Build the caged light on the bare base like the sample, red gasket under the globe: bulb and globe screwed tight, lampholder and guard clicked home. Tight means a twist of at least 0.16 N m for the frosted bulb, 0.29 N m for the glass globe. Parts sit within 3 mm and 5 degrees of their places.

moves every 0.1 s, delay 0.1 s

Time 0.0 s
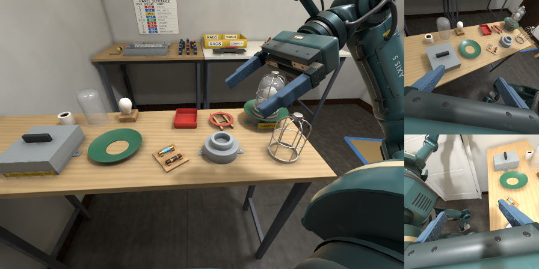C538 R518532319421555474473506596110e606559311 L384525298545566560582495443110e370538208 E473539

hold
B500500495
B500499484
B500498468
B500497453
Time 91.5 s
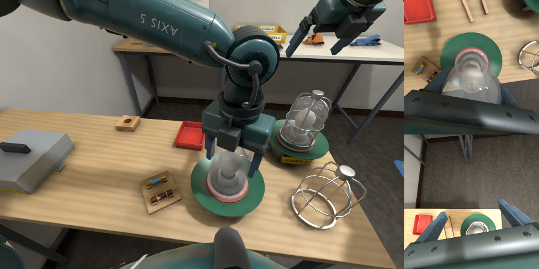C541 R572534369497585553600499508110e607530289 L516572309499600500581501441083e444494308 E507542

L499501500500552500500
L499501500499552500500
L499501501499552500500e496514508
L499501501499551500500
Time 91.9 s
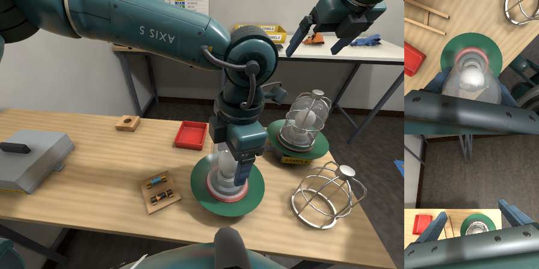C541 R572533369497585553600499508110e607530289 L516572309499600500516500401083e442501312 E507542

L499501501499551500500
L498501501499552500500
L498501501499552500500
L498501501499552500500e498512505
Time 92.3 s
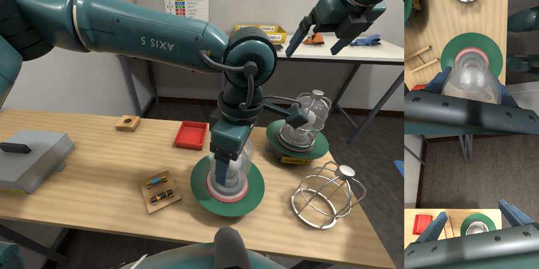C541 R572534369497585553600499508110e607530289 L516572309500600500435500424083e441509316 E507542

L498501501499552500500
L498501501499552500500
L498502501499552500500
L498502501499552500500e500510503
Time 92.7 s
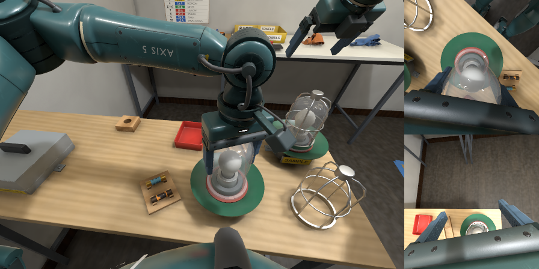C541 R572534369497585553600499508110e607530289 L516573309499600500402500482083e441512317 E507542

L498502501499551500500
L498502501499551501500
L498502501499552501500
L498502501499552501500
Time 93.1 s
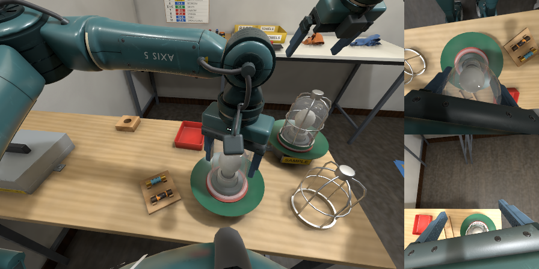C541 R572533369497585553600499508110e607530289 L516573309499600500417499555083e441517319 E507542

L498502501499548501500
L498502501499531501500
hold
hold
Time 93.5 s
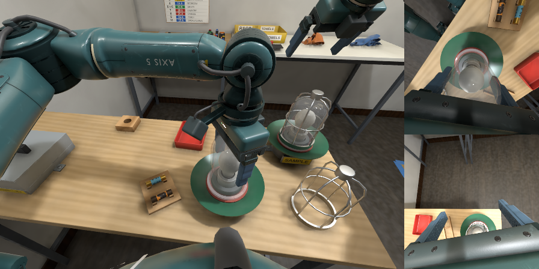C541 R572533369497585553600499508110e607530289 L516573309499600500467499594083e441521320 E507542

hold
L498500501499500501515
L498499501499496501500
L498498501499478501500e499492498
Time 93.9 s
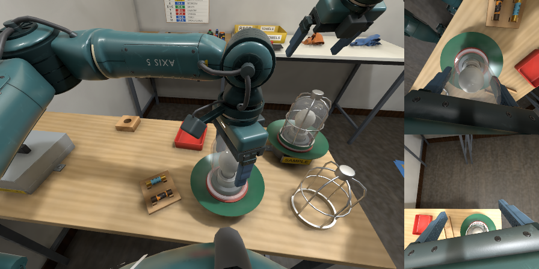C541 R572533369497585553600499508110e607530289 L516573309499600500468499595088e441521320 E507542

L500499500499460501500
L501499499500451501500
L501500499500449500500
L500500500500449500500e498489497
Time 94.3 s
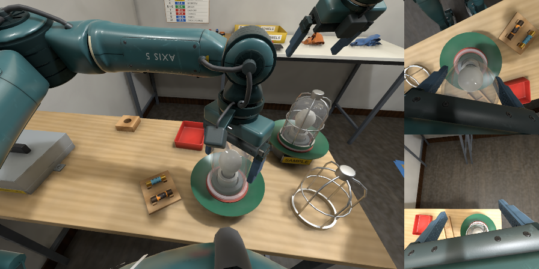C541 R572533369497585553600499508110e607530289 L516572309499600499416499554098e441517319 E507542

L500500500500449500500
L500499500501449500500
L500499500500449500500e500487495
L500500500500450500500
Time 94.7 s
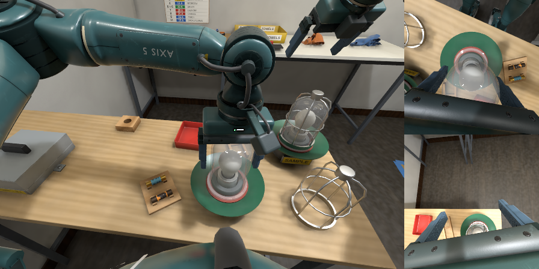C541 R572534369497585553600499508110e607530289 L516572309499600499400499490098e441514318 E507542

L500500500500450500500
L500500500500449501500
L500499500500449501500e502485494
L501499500500449500500
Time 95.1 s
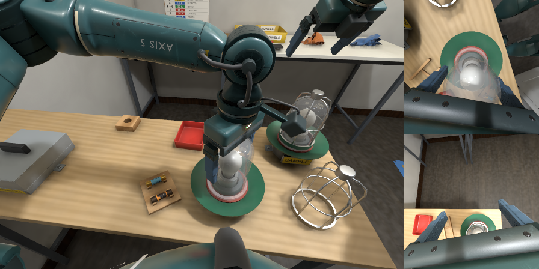C541 R572533369497585553600499508110e607530289 L516572309499600499434499425098e441508316 E507542

L501499499501449500500
L500500499500450500500
L500500500500450500500e503485492
L500500501500449500500
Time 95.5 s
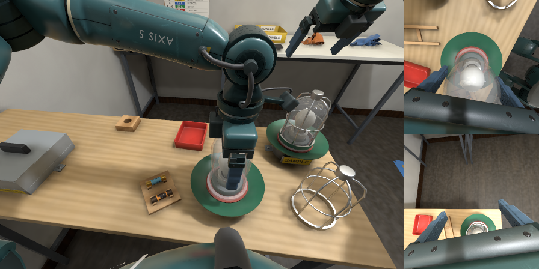C541 R572534369497585553600499508110e607530289 L516572309500600499503499400098e442503313 E507542

L500499500500449501500
L500499500500449501500
L500500500501449500500e506483489
L501500500501450500500
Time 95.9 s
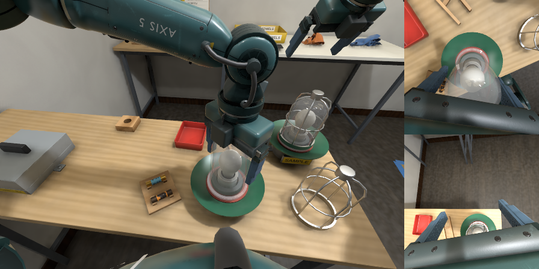C541 R572534369497585553600499508110e607530289 L516572309499600500571501430098e443496309 E507542

L500499499500450500500
L500499500500449500500e507483486
L500500500500453500495
L500501500500471500500
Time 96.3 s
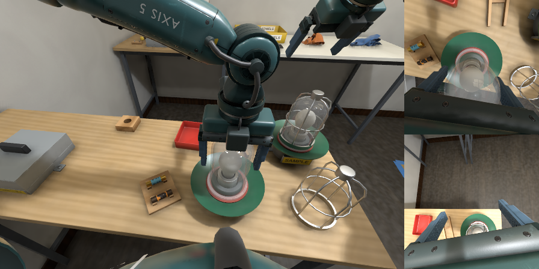C541 R572534369497585553600499508110e607530289 L516572309499600500600501497098e446489304 E507542

L500502500500489500495
L500503500500498500495
L500503500500504500495
L500503500500521500495
